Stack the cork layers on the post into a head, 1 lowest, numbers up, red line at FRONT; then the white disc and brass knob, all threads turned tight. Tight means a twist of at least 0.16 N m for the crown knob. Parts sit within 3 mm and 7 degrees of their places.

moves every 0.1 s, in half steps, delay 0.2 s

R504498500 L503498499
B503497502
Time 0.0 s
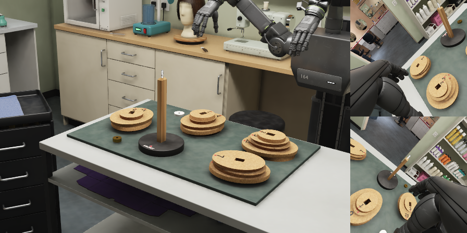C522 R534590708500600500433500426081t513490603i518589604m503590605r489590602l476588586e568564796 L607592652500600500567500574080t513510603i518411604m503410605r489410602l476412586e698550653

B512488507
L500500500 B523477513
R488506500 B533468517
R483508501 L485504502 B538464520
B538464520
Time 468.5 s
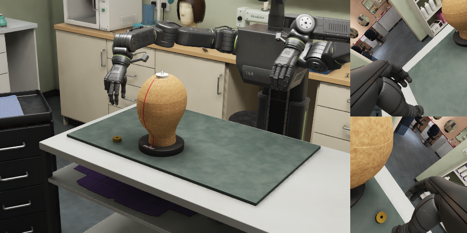C522 R451644653501600501469501405058t512504604i520574606m505574606r491534555l482533550e493603740 L589615628499600500561501579045t513490604i518432605m503432606r489431602l477430591e680583650

R484528511
R493512507500500500500
hold
hold
R503498502 L501500503
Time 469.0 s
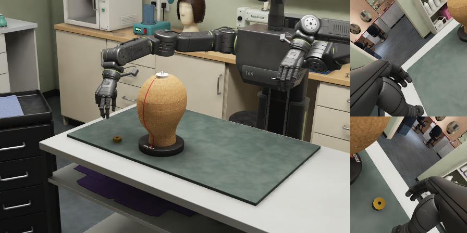C522 R445653656500600500471501404058t512504604i520574606m505574606r491534555l482533550e493608739 L592616627499600500560500580045t513490604i518432605m503432606r489431602l477430591e681584651

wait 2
Rt500499500i499502500m500496499
Rt500494500i497507500m499483491
Rt500489500i494512499m499467475
Rt500487499i494512498m500468462
Rm501480466
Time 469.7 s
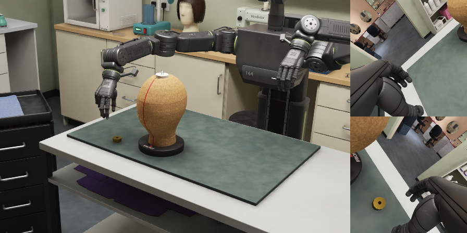C522 R445653656501600501471501404057t512501605i518579606m505563601r491534555l482533550e493608739 L592616627499600500560500580045t513490604i518432605m503432606r489431602l477430591e681584651

Rm501494484
Rm501498494
Rm500500497
hold
Rt501501500i500495501
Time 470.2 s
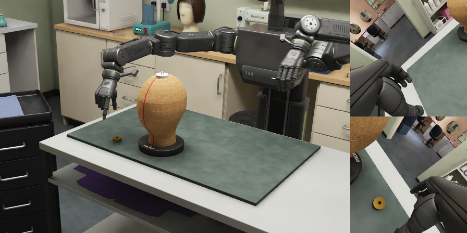C522 R445653656500600501471501404060t512490603i513588604m505536564r491534555l482533550e493608739 L592616627499600500560500580045t513490604i518432605m503432606r489431602l477430591e681584651

R503502502t500506501i499487501
R506504499t500512501i499483501
R509512496t500515501i500486501
R511518493t500513500i500494500
R515526491t500501500i500497500
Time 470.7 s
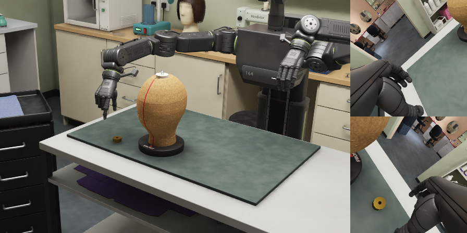C522 R446654655501600501471501404041t513501605i512572605m505537562r491534555l482533550e493609739 L592616627499600500560500580045t513490604i518432605m503432606r489431602l477430591e681584651

R517532487t500505500i500492500m500500499r500500499l501500499
R521536485t500503500i500499500m500500501r501500500l501500500
R521536485t501507500i501495500m500500499r500500499
R522536483t500502500i500504500m500500501r500500501l500500501
R522538483
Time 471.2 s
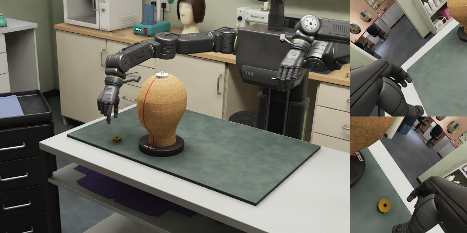C522 R449660652501600501471501404030t513509605i512567605m505537562r492534555l483533550e494612737 L592616627499600500560500580045t513490604i518432605m503432606r489431602l477430591e681584651

R520540487
R516540489i500501500
R513544494
R509544496
R506540499
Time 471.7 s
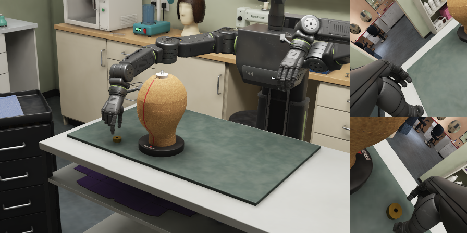C522 R452668649501600501471501404031t513510605i512570605m505537563r492534556l482533550e496616735 L592616627499600500560500580045t513490604i518432605m503432606r489431602l477430591e681584651

R504534500
R503522502
R502514504
hold
hold
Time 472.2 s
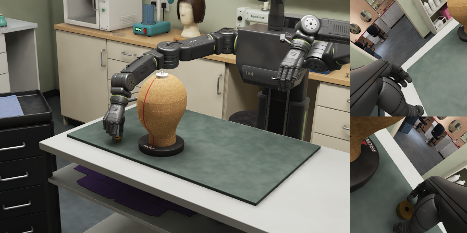C522 R453675648501600501471501404031t513509605i513570605m505537563r492534556l482533550e497620733 L592616627499600500560500580045t513490604i518432605m503432606r489431602l477430591e681584651

hold
Rt500501500i500498500
Rt500505500i500495500
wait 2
R502500504t500504500i500495500 L501498503
Rt500504500
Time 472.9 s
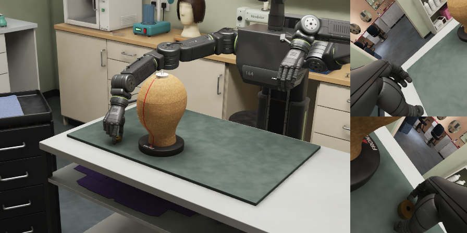C522 R453675648500600500471500404026t513513605i512568605m505537563r492534556l482533550e497620733 L592616627499600500560500580045t513490604i518432605m503432606r489431602l477430591e681584651

Rt500504500i501495500
Rt500504500i501495500
Rt500505500
Rt500505500i500495500
Rt500505500i500494500
Rt500506500
Rt500503500i500493500
